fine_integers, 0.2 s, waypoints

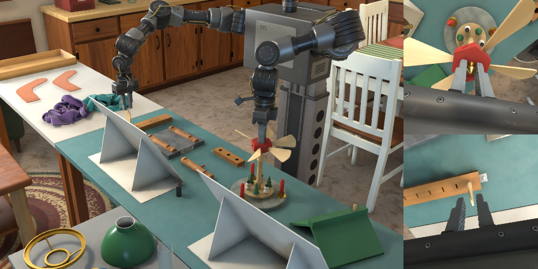R 620 -419 134, 0 0 -100, 100 -4 0, 20. L 544 312 235, 0 0 -100, -88 -47 0, 15. Base. Camera 1530 1144 912, -58 -67 -46, -75 66 -1
61987,-41879,13449,-22596,-21792,-23,1993,54380,31197,23489,-26940,16103,4,1508,0,0,0

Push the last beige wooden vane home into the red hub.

62006,-41881,12428,-22594,-21793,-26,1993,54376,31212,23474,-26944,16105,10,1,-1,2,4
